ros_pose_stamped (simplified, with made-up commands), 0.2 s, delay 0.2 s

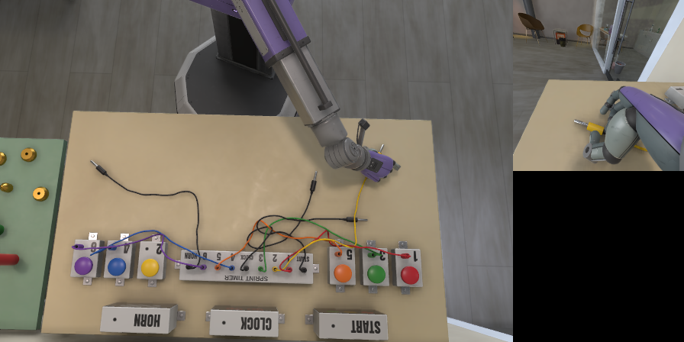R 296 606 20, -47 6 -88, 13 99 -1, 17, tips 17 23 105, 17 73 106, 6 36 87, -9 32 78, -18 32 71. Base. Camera 711 386 1120, -21 -9 -97, -38 92 0
pose: {position: {x: 0.2957, y: 0.6055, z: 0.0196}, orientation: {x: -0.066, y: -0.968, z: -0.014, w: 0.242}}
gripper: {position: 0.0171}
thumb: {thumb_x: 0.0170, thumb_y: 0.0226, thumb_z: 0.1045}
index: {index_x: 0.0168, index_y: 0.0730, index_z: 0.1056}
middle: {middle_x: 0.0062, middle_y: 0.0363, middle_z: 0.0870}
ring: {ring_x: -0.0089, ring_y: 0.0317, ring_z: 0.0782}
little: {little_x: -0.0184, little_y: 0.0323, little_z: 0.0706}
base: {forward: 0.0000, left: 0.0000, turn_left: 0.000}

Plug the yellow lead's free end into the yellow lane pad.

pose: {position: {x: 0.2950, y: 0.6034, z: -0.0010}, orientation: {x: -0.050, y: -0.969, z: -0.014, w: 0.243}}
gripper: {position: 0.0080}
thumb: {thumb_x: 0.0172, thumb_y: 0.0284, thumb_z: 0.1036}
index: {index_x: 0.0182, index_y: 0.0651, index_z: 0.1047}
middle: {middle_x: 0.0060, middle_y: 0.0369, middle_z: 0.0869}
ring: {ring_x: -0.0091, ring_y: 0.0316, ring_z: 0.0778}
little: {little_x: -0.0183, little_y: 0.0320, little_z: 0.0707}
base: {forward: 0.0002, left: -0.0001, turn_left: 0.000}
